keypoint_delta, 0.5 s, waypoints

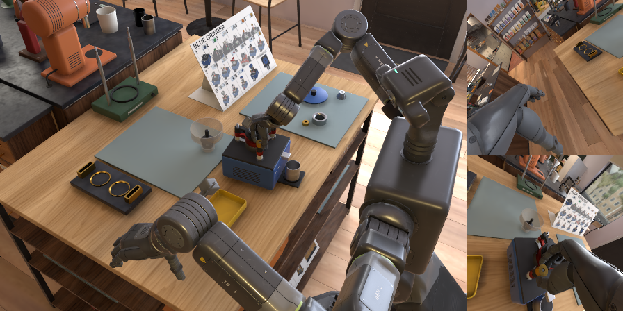R 63 954 1096, 0 100 0, -40 0 92, 20, tips 15 28 125, 24 64 126, 6 64 126, -10 40 66, -22 39 59. L -169 734 496, 0 100 0, 90 0 -44, 96, tips 15 12 123, 21 -106 124, 4 -106 125, -13 -107 122, -28 -104 102. Base. Camera 1142, -2 68 73, 100 2 0

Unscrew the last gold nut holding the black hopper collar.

R499500501502500524499500475t502520494i499491497m500491496r500500497l501500498 L500500500
